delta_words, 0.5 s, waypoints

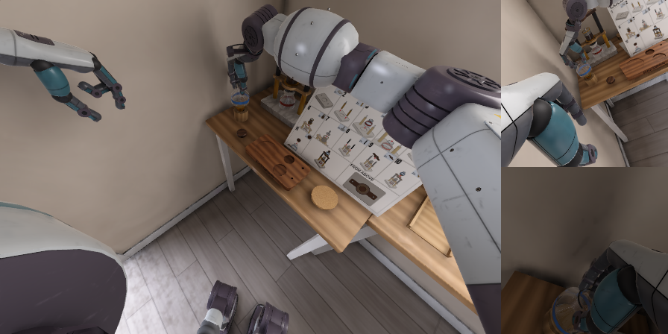R -48 396 661, -1 100 -1, -49 0 87, 33, tips 21 30 153, 30 83 154, 5 84 154. L -355 262 347, 0 100 0, -66 0 -75, 22, tips 21 -29 154, 22 -87 155, 9 -55 93. Base. Camera 554, 0 83 55, 100 0 0

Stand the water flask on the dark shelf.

R right 13 up 118 away 3 tipaway 0 close 15t502523494i500485496m501492497 L near 1 close 1t501500500i501500500m500500500 B500500500
